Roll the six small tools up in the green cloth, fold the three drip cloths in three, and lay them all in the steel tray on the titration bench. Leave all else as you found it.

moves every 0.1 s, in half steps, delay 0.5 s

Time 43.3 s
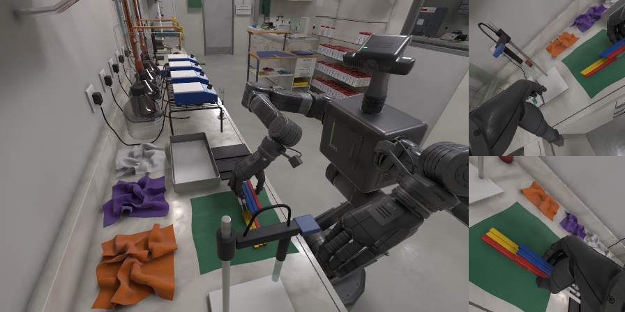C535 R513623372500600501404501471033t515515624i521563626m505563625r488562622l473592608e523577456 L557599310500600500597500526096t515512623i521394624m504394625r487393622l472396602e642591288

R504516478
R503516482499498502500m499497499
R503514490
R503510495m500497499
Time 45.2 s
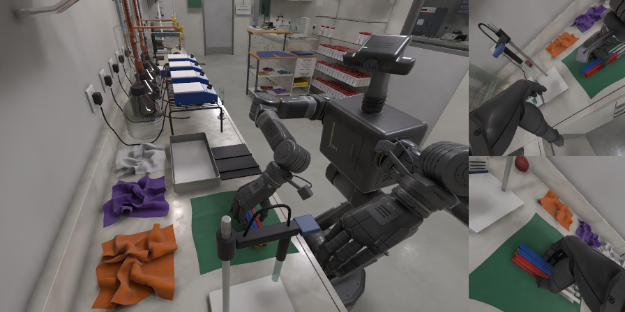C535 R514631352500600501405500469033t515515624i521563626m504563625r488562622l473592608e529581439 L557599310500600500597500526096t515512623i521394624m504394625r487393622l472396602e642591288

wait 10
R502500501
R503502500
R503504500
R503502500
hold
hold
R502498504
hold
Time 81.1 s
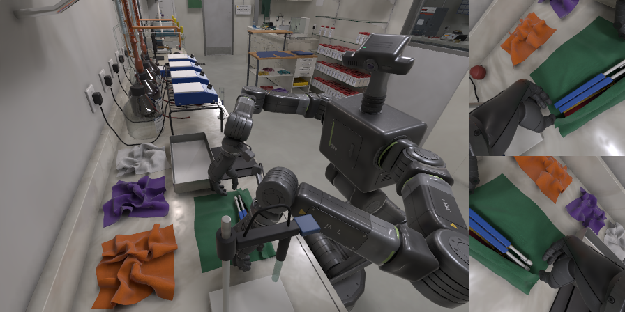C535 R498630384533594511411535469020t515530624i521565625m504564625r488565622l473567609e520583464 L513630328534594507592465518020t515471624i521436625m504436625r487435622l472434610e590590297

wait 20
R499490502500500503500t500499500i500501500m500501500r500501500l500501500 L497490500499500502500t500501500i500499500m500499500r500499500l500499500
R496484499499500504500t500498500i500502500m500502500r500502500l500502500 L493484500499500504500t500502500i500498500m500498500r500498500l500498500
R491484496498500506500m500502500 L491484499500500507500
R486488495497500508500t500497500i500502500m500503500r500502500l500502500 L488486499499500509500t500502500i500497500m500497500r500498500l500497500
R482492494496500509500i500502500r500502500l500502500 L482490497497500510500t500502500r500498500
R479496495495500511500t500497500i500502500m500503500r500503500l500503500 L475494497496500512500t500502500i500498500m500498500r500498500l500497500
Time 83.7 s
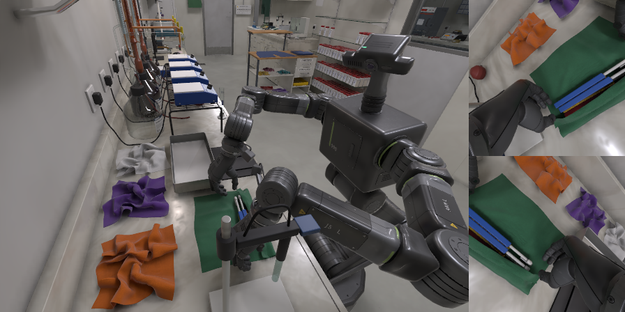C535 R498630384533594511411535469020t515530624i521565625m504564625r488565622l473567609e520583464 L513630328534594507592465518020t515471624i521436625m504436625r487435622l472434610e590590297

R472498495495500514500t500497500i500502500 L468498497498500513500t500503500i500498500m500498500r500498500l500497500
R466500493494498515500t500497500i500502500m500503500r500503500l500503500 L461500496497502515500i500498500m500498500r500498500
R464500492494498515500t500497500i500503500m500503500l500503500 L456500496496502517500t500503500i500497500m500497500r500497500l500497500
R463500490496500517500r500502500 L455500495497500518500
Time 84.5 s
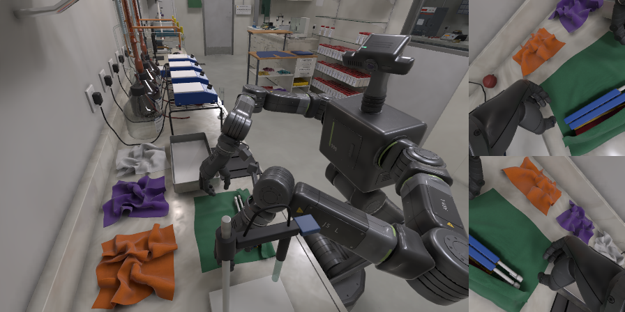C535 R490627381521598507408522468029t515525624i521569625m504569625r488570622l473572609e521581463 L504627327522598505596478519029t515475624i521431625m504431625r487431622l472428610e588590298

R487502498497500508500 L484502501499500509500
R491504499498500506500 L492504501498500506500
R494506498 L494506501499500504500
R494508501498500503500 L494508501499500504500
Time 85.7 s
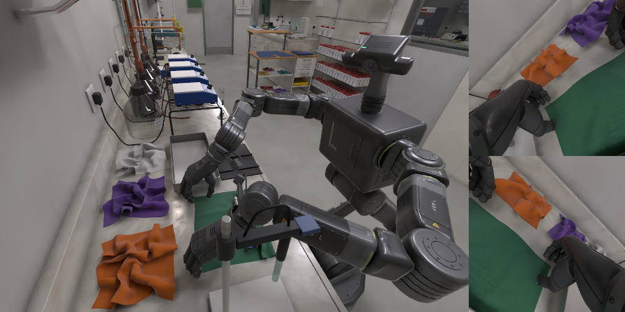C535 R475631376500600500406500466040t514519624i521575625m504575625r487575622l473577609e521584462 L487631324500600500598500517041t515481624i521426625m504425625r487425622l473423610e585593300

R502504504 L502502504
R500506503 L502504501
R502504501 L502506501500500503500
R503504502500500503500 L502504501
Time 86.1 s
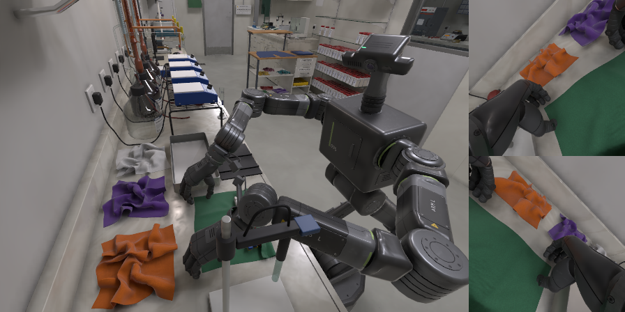C535 R475632376500600500406500466040t514519624i521575625m504575625r487575622l473577609e521585462 L486632324500600500598500517041t515481624i521426625m504425625r487425622l473423610e584594300

R503502502 L502502501
Rt501499500
R500502503
hold
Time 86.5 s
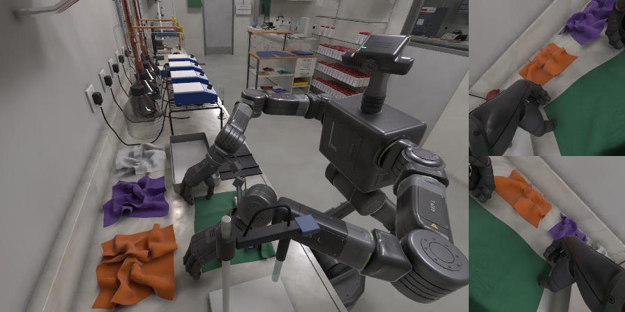C535 R475633376499600499406499466040t514519624i521575625m504575625r487575622l473577609e520585462 L486633324499600500598501517041t515481624i521426625m504425625r487425622l473423610e584594300

hold
hold
Rt500502501i500497501m500496500r500496500l500498500 Lt500496500i500503500m500504500r500504500l500501500
Rt500504501i500496501m500495500r500495500l500496500 L502500504t500494500i500505500m500505500r500506500l500503500
R503502502t500504500i500495500m500495500r500495500 Li500505500m500505500
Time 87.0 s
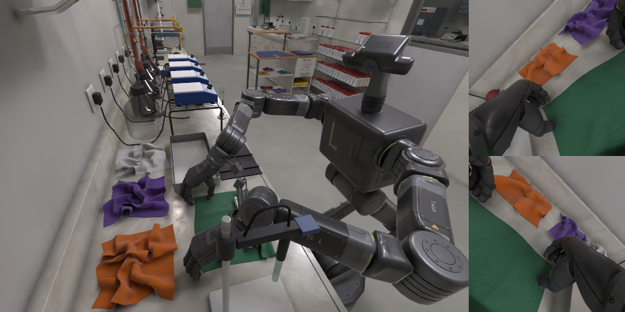C535 R475634376498600500406498466040t515519624i521575625m504575625r487575622l473577609e520586462 L486634324498600500598502517041t515481624i521426625m504425625r487425622l473423610e585595300

Rt500506500i500493500m500495500r500494500l500496500 Lt501495500i500505500m500505500r500506500l500503500
Rt501506500i500493500m500495500r500494500l500496500 Lt500496500i500505500m500505500r500506500l500503500
Ri500494500m500495500r500494500l500496500 Lt500496500i500505500m500506500r500506500l500503500
Rt501506500i500493500m500494500r500494500l500495500 Lt500496500i500505500m500506500r500506500l500504500
Rt500507500i500493500m500494500r500494500l500495500 Lt500495500i500505500m500506500r500506500l500504500
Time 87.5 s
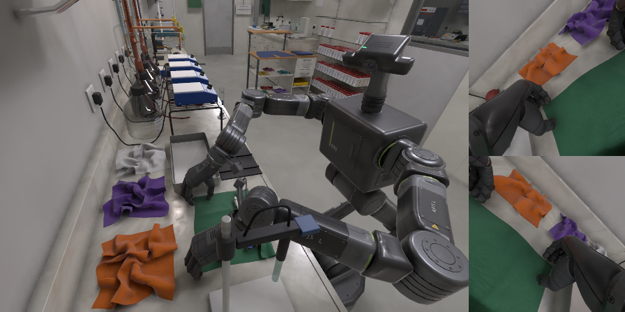C535 R475634376498600500406498466037t515520625i521572626m504572625r487572622l473575609e520586462 L487634324499600500598501517036t514479624i521428625m504429626r487428622l473424610e585595300

Rt500507500i500493500m500494500r500494500l500495500 Lt500495500i500505500m500506500r500506500l500504500
Rt500508499i500492499m500494499r500494500l500494500 Lt500495500i500505500m500506500r500506500l500505500
Rt501509499i500492499m500494500r500494500l500494500 Lt500495500i500506500m500506500r500506500l500505500
Rt501508499i500493499m500495500r500494500l500494500 Lt500494500i500506500m500506500r500506499l500506500
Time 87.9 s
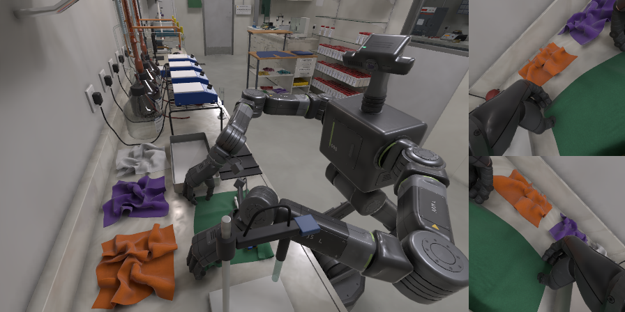C535 R475634376498600500406498466025t515524625i521564626m504565626r487564622l473570610e520586462 L487634324498600500598501517024t515475624i521435625m504436626r487436622l473428610e585595300

Ri500495499m500495500r500494500l500494500 Lt500494500i500506500m500506500r500506499l500506500
Rt500506500i500495499m500494500r500494500l500494500 Lt500493500i500506500m500506500r500506500l500506500
Rt500506500m500495500r500495499l500494500 L502502501t501492499i500506499m500506499l500506500
Rt500506500m500495500l500494500 Lt501492499i500506498l500506500
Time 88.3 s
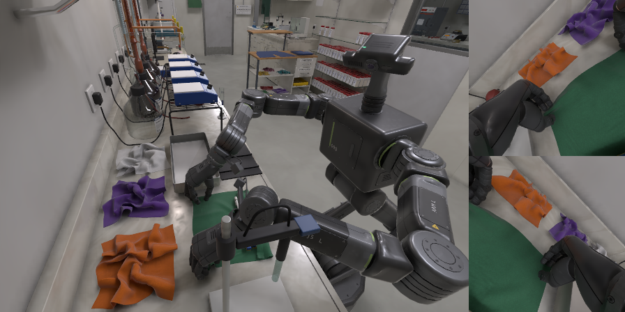C535 R475634376498600500406498466011t514530625i521554626m504557625r487557622l473563610e520586462 L487634324498600500598501517014t515471625i521441626m504443626r487444622l473434610e585595300

Rt500508500l500494499 Lt500492499l500506499
Rt500509499 Lt500496499i499501500l500507499
Rt500510499 Lt500491497i499504499m501503499
Rt501509497i499496499m500498499 Lt501487496i499507498m501504498
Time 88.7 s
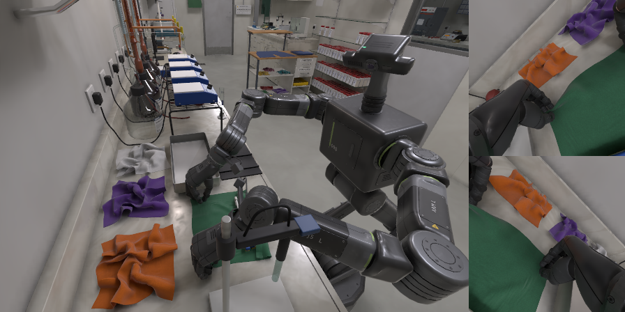C535 R475634376498600500406498466000t515536625i521548625m504551626r487549622l472555610e520586462 L487634324498600500598501517002t515466625i522448626m504451626r487451622l472442610e585595300

Rt501514495i499494497m500497498 Lt501485495i499508497m501504498
Rt502517494i499492497m501496498
hold
hold
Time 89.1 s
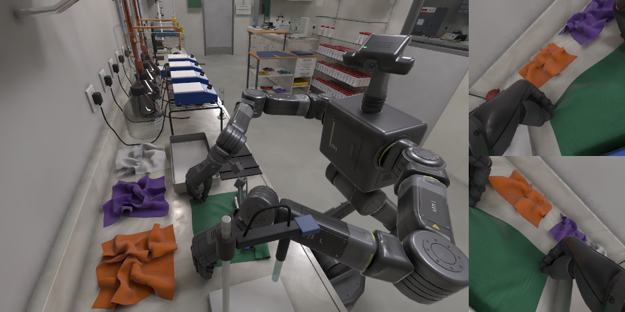C535 R475634376498600499406498466000t515538626i521548625m504547626r487547621l472549609e520586462 L487634324498600500598502517000t515463626i522450626m503452626r487452622l472449609e585595300

hold
hold
R500502503
hold
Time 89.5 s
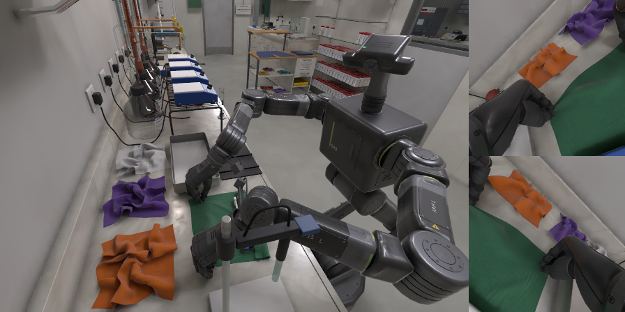C535 R475634376498600500406498466000t514541625i522549625m504547625r487547621l472549609e520586462 L487634324498600500598501517000t515463625i521450626m504452626r487452622l472451609e585595300

R502502504 L503502502
R505502503 L505502503
R505502503 L505502503
R505502503 L507502505
R507502505 L508502503
hold
L505502503
R505502503 L505502503
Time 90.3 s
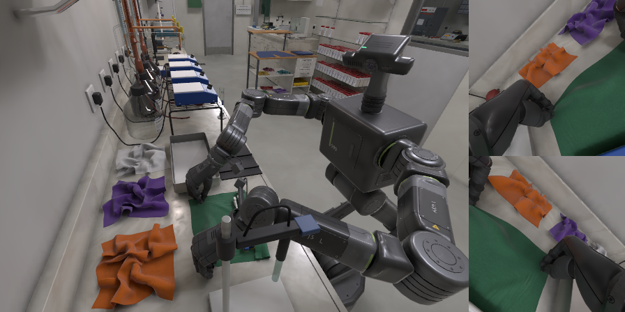C535 R475634376498600500406498466000t514542625i522549625m504547626r487547621l472549609e520586462 L487634324498600500598502517000t515463625i521450626m504452626r487452622l472451609e585595300

hold
hold
hold
R502496504t502512496i498493497m500498498r500501500l500501501
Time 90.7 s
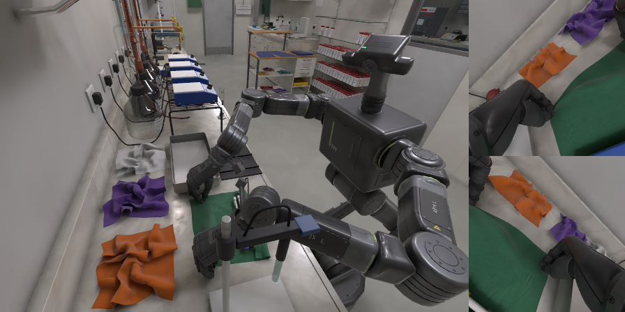C535 R476634376498600499406498466000t514542625i522549625m504547626r487547621l472549609e520585463 L487634324498600500598502517000t515463625i521450626m504452626r487452622l472451609e586595300

R502492504t501507498i499497499m500500499r500502500l500503501
R500492503t501497499i500508501m500510501r500509501l500507500
R499494502t501501499i500504501m500504500r500504500l500504500
R499494502t501495499i500506500m500508500r500507500l500506500
R499496502t501500500i500503500m500500499r500501500l500502500
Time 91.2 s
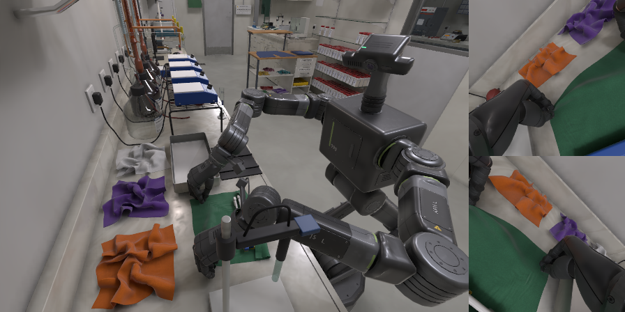C535 R476634376498600500406498466000t514542625i522549625m504547626r487547621l472549609e520585463 L488634324498600500598502517000t515463625i521450626m504452626r487452622l472451609e586595299

R497496500t501494500i500507499m500506500r500506500l500506500
R497498500500500497500t500498500i500503500m500502500r500502500l500503500
R497498500t500493500i500507500m500507500r500507500l500507500
R496498502t500498500i500502500m500502500r500502500l500502500
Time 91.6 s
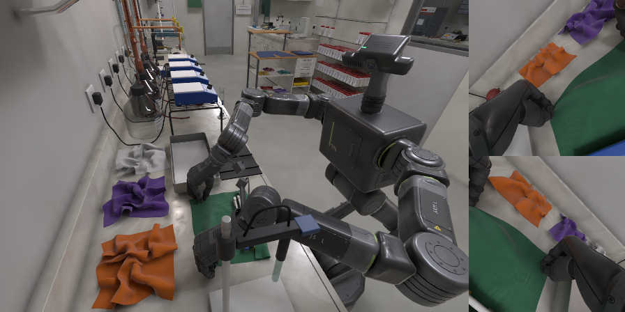C535 R476633376498600500406498466000t514540625i521551626m504553626r487553622l472554609e520585463 L488634324498600500598502517000t515463625i521450626m504452626r487452622l472451609e586595299

R496496499t500493500i500507500m500506500r500507500l500507500
R496498499t500498500i500502500m500501500r500501500l500502500
R497498500t500493500i500507500m500506500r500506500l500507500
R497498500501500498500t500499500i500501500m500502500r500501500l500501500
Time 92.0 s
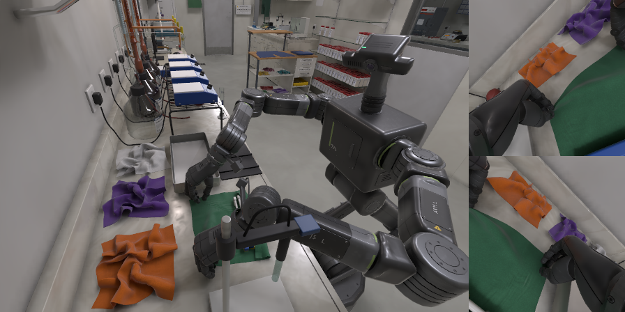C535 R475633376499600500406499466006t515536625i521557626m504558625r487558621l472559609e520585462 L488634324498600500598502517000t515463625i521450626m504452626r487452622l472451609e586595299

R497498500t500494500i500506500m500507500r500507500l500506500
Rt500490500i500510500m500510500r500511500l500510500
Rt500490500i500510500m500510500l500510500
Rt500493500
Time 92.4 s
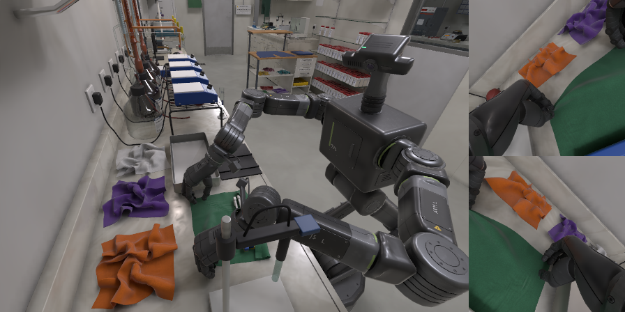C535 R474632376499600500406499466017t515531625i521563626m504562625r487563621l472565609e521585461 L488634324498600500598502517000t515463625i521450626m504452626r487452622l472451609e586595299

hold
hold
R497498500
R493500500
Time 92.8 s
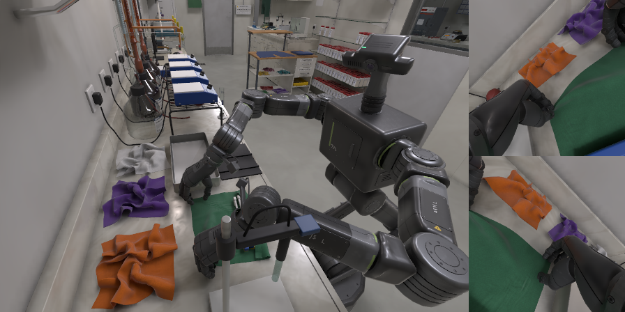C535 R474632375500600500406500466034t515523625i521572626m504572625r487573622l472574610e521585460 L488634324498600500598502517000t515463625i521450626m504452626r487452622l472451609e586595299

R493502500
R493502500
R494502501
R499502502
R500502503
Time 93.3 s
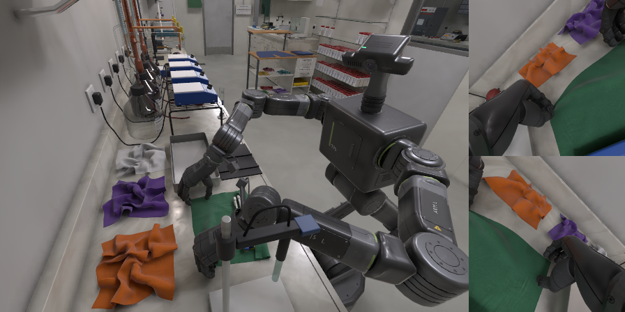C535 R473632375500600500406500466043t515518625i521575626m504576625r487576622l472578610e521585460 L488634324498600500598502517000t515463625i521450626m504452626r487452622l472451609e586595299

R502502501
hold
hold
R503502502t500506500i500494500m500495500r500495500l500496500
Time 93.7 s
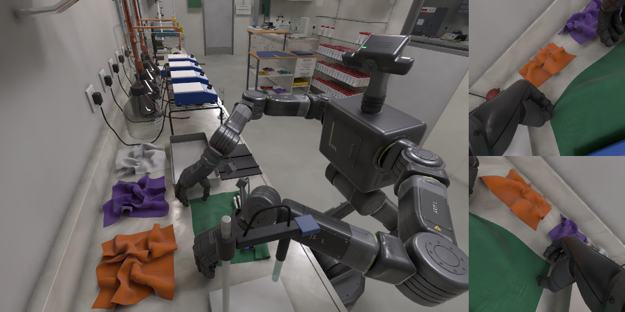C535 R471633375500600500406500466043t515518625i521575626m504576625r487576622l472578610e521586459 L488634324498600500598502517000t515463625i521450626m504452626r487452622l472451609e586595299

R505502503
R505502503t501506500i500494500m500495500r500495500l500496500
R505502503t501506500i500494500m500495500r500495500l500496500
R507502505i500494500m500495500r500495500l500495500
R507502505t500505500i500494500m500495500r500495500
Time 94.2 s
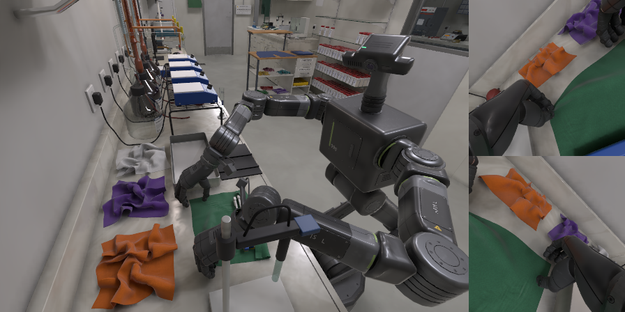C535 R471634375500600500406500466043t515518625i521575626m504576625r487576622l472578610e521586459 L488634324498600500598502517000t515463625i521450626m504452626r487452622l472451609e586595299

R507502505t500506500i500493500m500495500r500495500l500495500
R507502505i500493500m500495500r500495500l500495500
R507502505t500506500i500493500m500495500r500495500l500494500
R507502505t500506499i500492499m500495500r500495500l500494500
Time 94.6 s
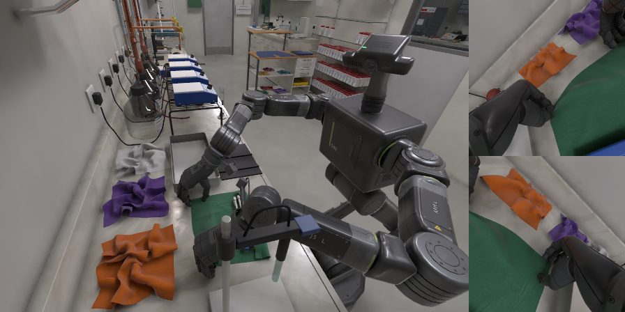C535 R472634375500600500406500466029t515524625i521568626m504569625r487569622l472572610e521586459 L488634324498600500598502517000t515463625i521450626m504452626r487452622l472451609e586595299

R507502505t500506500i500492499m500495500r500495500l500494500
R507502505t500506500i500492499m500495500r500495500l500494500
Ri500494500m500495500r500495500l500494500
Rt500506500i500495499m500495500r500495500l500494500
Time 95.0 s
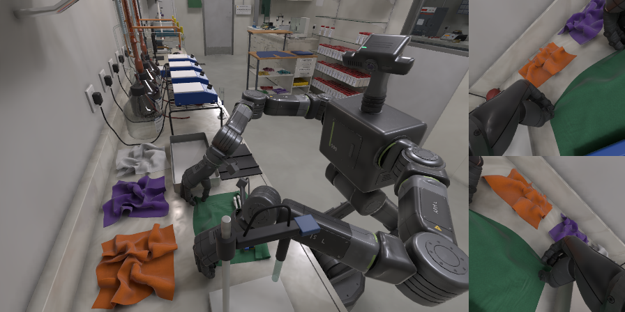C535 R473634375500600500406500466017t515530625i521561626m504562625r487563622l472566610e521586460 L488634324498600500598502517000t515463625i521450626m504452626r487452622l472451609e586595299

Rt500507500i500496499m500495500r500495500l500494500
Rm500494500r500495500l500494499
Rt500503498m500494499r500494500
Rt501509497i499495498m500498499
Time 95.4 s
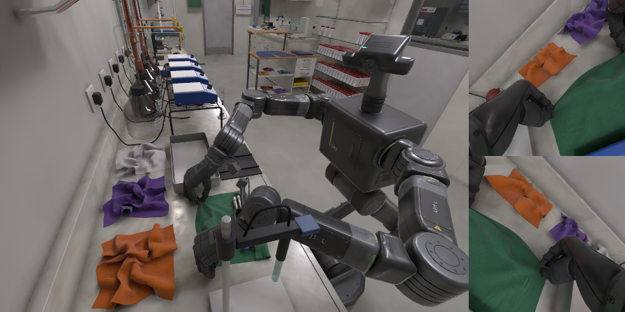C535 R474634375500600500406500466005t515535625i521553626m504557625r487557622l472559610e521586461 L488634324498600500598502517000t515463625i521450626m504452626r487452622l472451609e586595299

Rt501514496i499493497m500498498
Rt502518495i498492497m500498498
hold
hold
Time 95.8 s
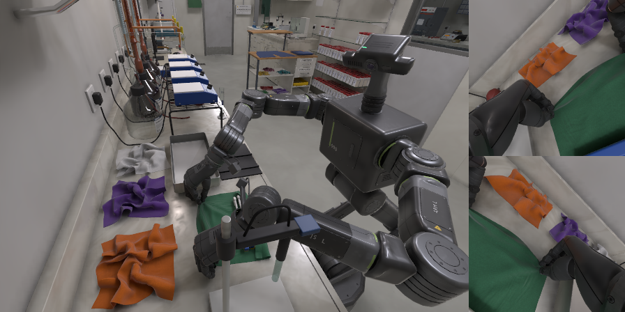C535 R474634375500600500406500466000t514537626i522550625m504551626r487551622l472551610e521586461 L488634324498600500598502517000t515463625i521450626m504452626r487452622l472451609e586595299

hold
R500496503 L503496502
R502490504 L505488503
R504480505 L505478503
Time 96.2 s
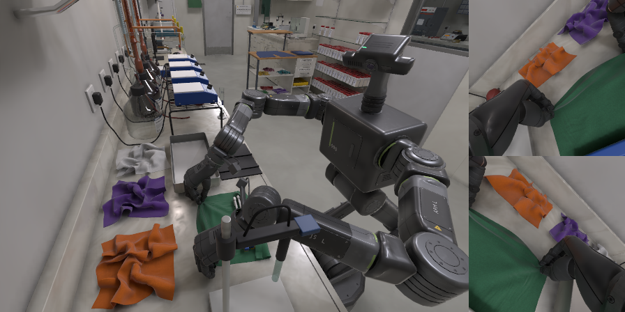C535 R474634375500600500406500466000t514538626i521550626m504551626r487547622l472549609e521586461 L488634324498600500598502517000t515463625i521450626m504452626r487452622l472451609e586595299

R508472506 L507472505
R510472507 L507470505
R510472507 L507470505
R509470504 L509472504
R511470505 L511470505
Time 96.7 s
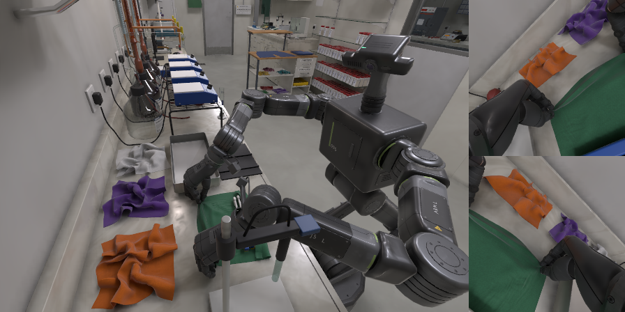C535 R474633375500600500406500466000t514538626i520550625m504551626r487547622l472549609e521585461 L488633324499600500598501517000t515463625i521450626m504452626r487452622l472451609e586595299

R515470506 L514468505
R517468507 L518468506
R519468508 L520470507
R523472509 L521472508e511482495
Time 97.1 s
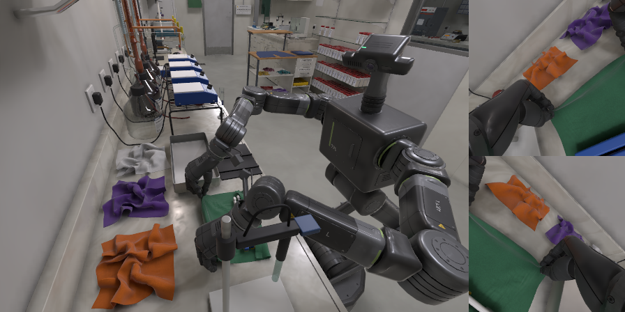C535 R476627376500600500406500466000t514538626i520550625m504551626r487547622l472549609e521582462 L489627325498600500598502517000t515463625i521450626m504452626r487452622l472451609e586593299

R525474510 L525476510e511482495
R527476510 L527478510e512494494
R532478511 L532480511e516498492
R536478511 L535480510e519494491
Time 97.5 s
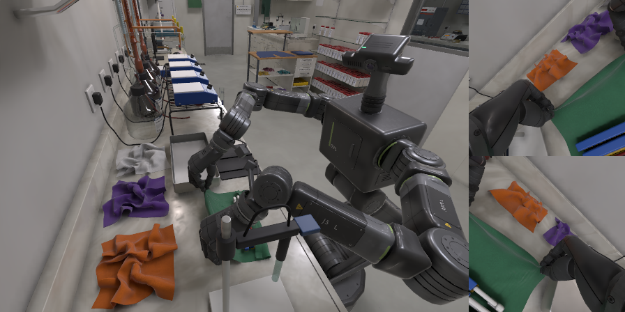C535 R479620377500600500406500466000t514538626i520550625m504551626r487547622l472549609e521579463 L493620325498600500598502517000t515463625i521450626m504452626r487452622l472451609e588591298

R540478514 L537480510
R542482513 L538484512
R539488511 L538488512
R536492511 L536490511
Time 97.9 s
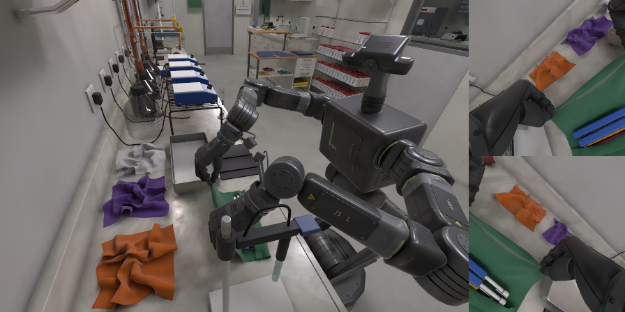C535 R484616379500600500406500466000t514538626i520550625m504551626r487547622l472549609e522575466 L497616327498600500598502517000t515463625i521450626m504452626r487452622l472451609e591588297

R535496513 L535496510
R538498512 L536498511
R540500514 L539500511
R540500514 L539502511
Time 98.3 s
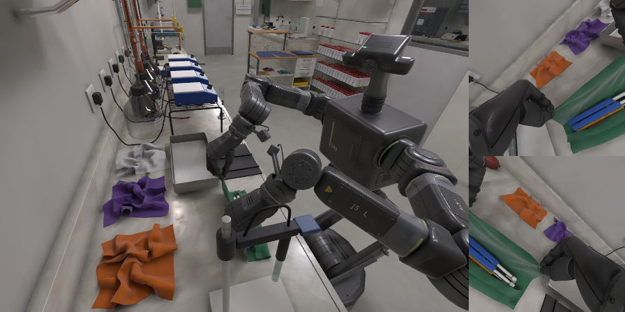C535 R493611381500600500406500466000t514538626i520550625m504551626r487547622l472549609e522572469 L506612329498600500598502517000t515463625i521450626m504452626r487452622l472451609e596587295

R536502511 L536502511
R532504511 L532502511
R526504509 L526502509
R520502507 L520502507
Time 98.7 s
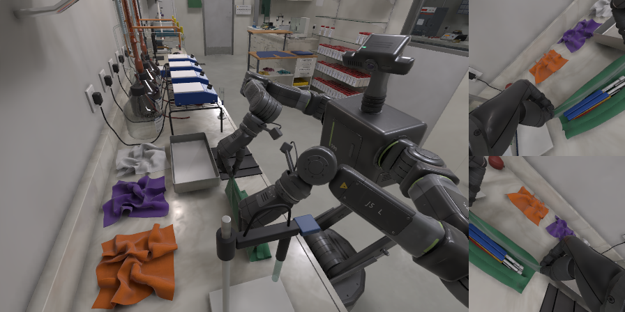C535 R501611383500600500406500466000t514538626i520550625m504551626r487547622l472549609e522571471 L514612331498600500598502517000t515463625i521450626m504452626r487452622l472451609e601587293

R511500505 L511502505
hold
hold
hold
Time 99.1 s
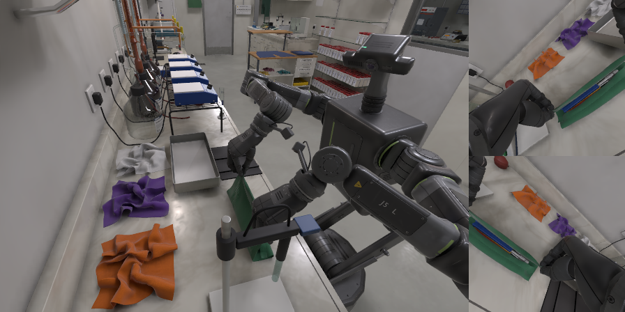C535 R508612385500600500406500466000t514538626i520550625m504551626r487547622l472549609e522570473 L521613333498600500598502517000t515463625i521450626m504452626r487452622l472451609e606588291

hold
R508502503 L508500503
R514508505 L514506505
R517514507 L518512506
R519516508 L520514507
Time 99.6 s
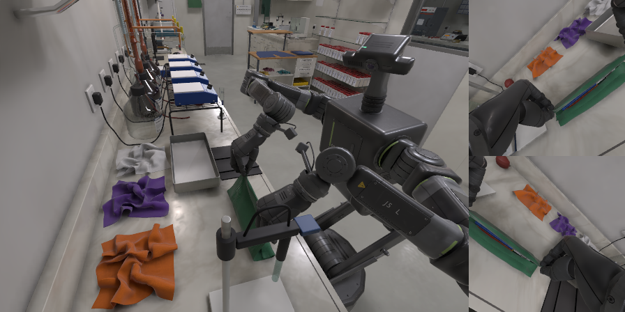C535 R510613386500600500406500466000t514538626i520550625m504551626r487547622l472549609e522570473 L523614333498600500598502517000t515463625i521450626m504452626r487452622l472451609e607588291

R521518508 L520516507
R521520508 L520518507
R519520508 L520520507
R517522507 L518520506
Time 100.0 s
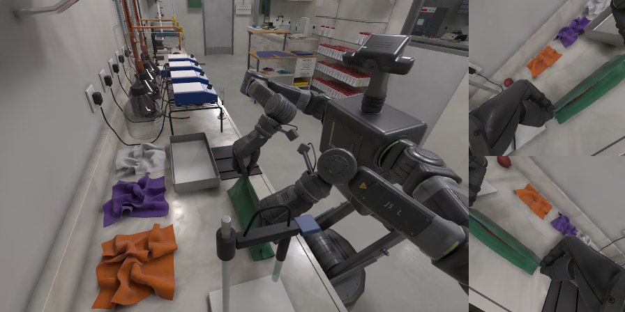C535 R512614386500600500406500466000t514538626i520550625m504551626r487547622l472549609e522570473 L524615334498600500598502517000t515463625i521450626m504452626r487452622l472451609e608589290

R514522505 L515520506e514500498
R511524505 L514522505
R511524505 L512522504
R511526505 L511524505
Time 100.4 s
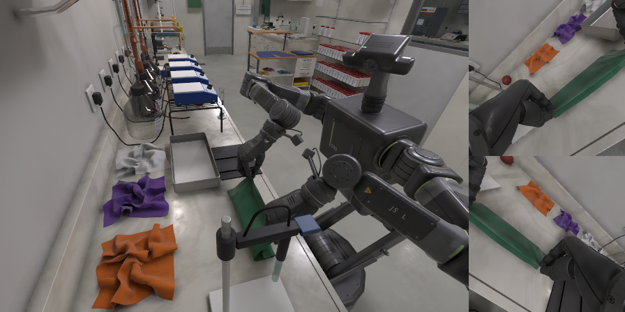C535 R516619387500600500406500466000t514538626i520550625m504551626r487547622l472549609e522572474 L528619335498600500598502517000t515463625i521450626m504452626r487452622l472451609e612590289

R510526507 L509524504
R508524506 L509522504
R507518505 L508518503
R505514503 L504512501
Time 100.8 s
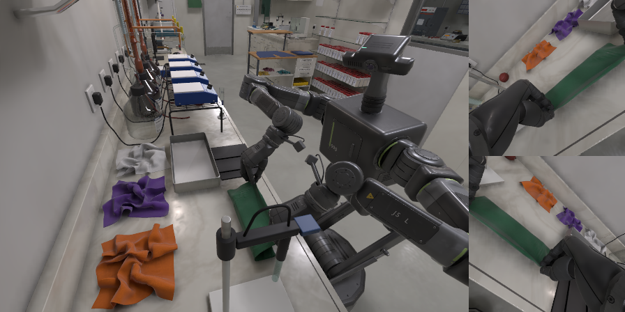C535 R518624388500600500406500466000t514538626i520550625m504551626r487547622l472549609e521574474 L531624335498600500598502517000t515463625i521450626m504452626r487452622l472451609e615591289

hold
hold
L503498502
hold
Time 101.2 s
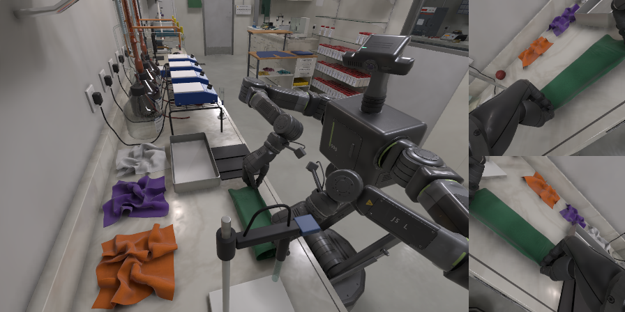C535 R520630389500600500406500466000t514538626i520550625m504551626r487547622l472549609e520577474 L533630336498600500598502517000t515463625i521450626m504452626r487452622l472451609e617593288

Lt501486496
R502498504t502512496i500495498m500499499r500503500l500502501 Lt501490496i499504498m500501498r500498500l500497501
R505498503t502507498i500499499m500500499r500504500l500504501 L503498502t500494498i499500499m500498499r500496500l499495501
R507500505t501498499i501508500m500507500r500510500l500509500 L507498505t500503500i500492500m500489500r500489500l501490500
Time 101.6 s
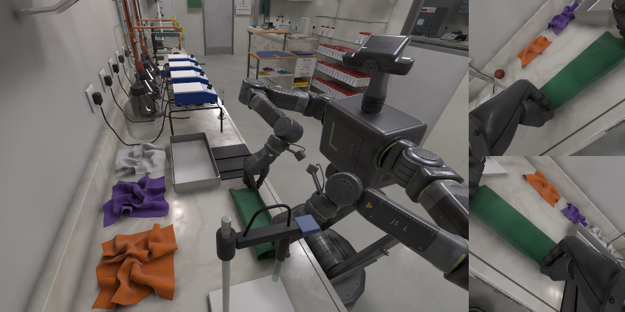C535 R520631389500600500406500466000t514538626i520550625m504551626r487547622l472549609e520578473 L533631336498600500598502517000t515463625i521450626m504452626r487452622l472451609e618594288

R508500506t502503499i500504500m501501500r500505500l500504500 L509498504t500499500i500497500m500494500r500494500l500495500
R508498506t502497499i501512500m501506500r500508500l500505500 L508498503t500505500i500492500m500490500r500491500l502494499
R508498503t501499500i500504500m500501500r500502500 L507498505t500502500i500497500m500498500r500498500l500496500
R506498502t500493500i500506500m500507500r500507500l501507500 L507496505t500507500i500493500m500494500r500493500l500493500
R506498502t500497500i500500499m500502500r500502500l500504500 L507496505t500502500i500499500m500499500r500498500l500496500
